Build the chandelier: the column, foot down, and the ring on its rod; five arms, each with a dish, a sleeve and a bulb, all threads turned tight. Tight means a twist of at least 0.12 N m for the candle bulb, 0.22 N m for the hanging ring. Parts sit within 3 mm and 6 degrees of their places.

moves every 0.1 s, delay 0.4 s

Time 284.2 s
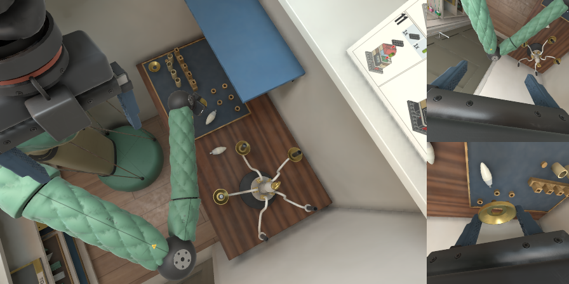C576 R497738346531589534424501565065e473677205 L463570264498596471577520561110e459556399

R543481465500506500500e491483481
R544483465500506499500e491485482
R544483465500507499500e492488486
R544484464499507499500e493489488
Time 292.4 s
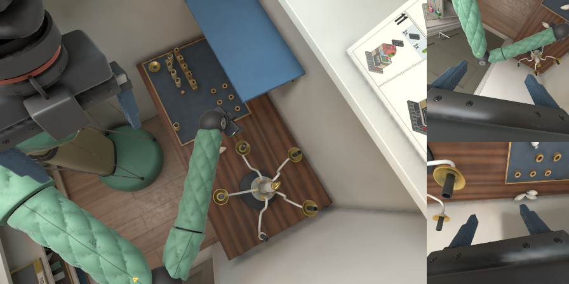C576 R518732335543583536434501575080e467671194 L462570264498596471577520561110e459556399

R454522539503492498500e503528525
R455522539503493498500e501530526
R456523538503494498500e499531527
R455522539504493498500e497531528
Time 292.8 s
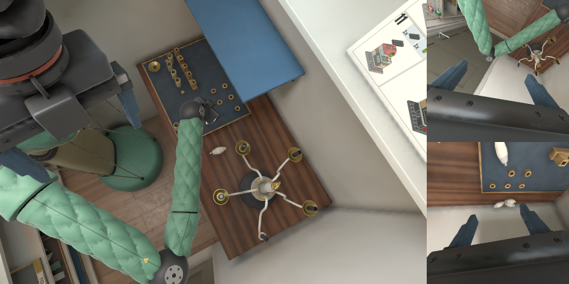C576 R502740350540581543427500569080e469683204 L462570264498596471577520561110e459556399

R456522538504493498500e495532528
R455523538503493498500e494533530
R456524539503494498500e492533532
R456524540504494498500e490532533
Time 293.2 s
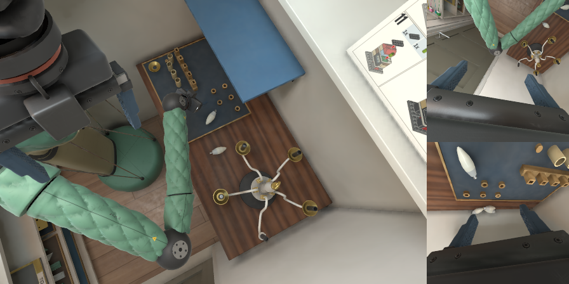C576 R480752369537576553419499559080e469698216 L462570264498596471577520561110e459556399

R455524540504494498500e489531534
R457523539503495498500
R457523539503495498500
R457523539503494498500e484528535
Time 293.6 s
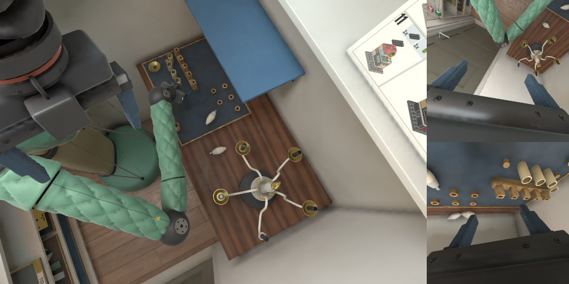C576 R464761384535573559415499552080e465713231 L462570264498596471577520561110e459556399

R457523539503495498500e484524536
R458523539503495498500e482524536
R460523539503496498500e481523536
R463522536502497498500
